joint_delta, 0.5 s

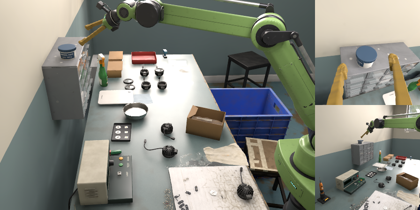R joints 24 38 87 1 31 156, 1047 -438 515, 78 -34 -52, -18 -92 34, 96. Torso joints 186. Camera 846 888 967, -9 -84 -53, -100 9 2

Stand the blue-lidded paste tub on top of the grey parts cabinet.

R500492500500501500500
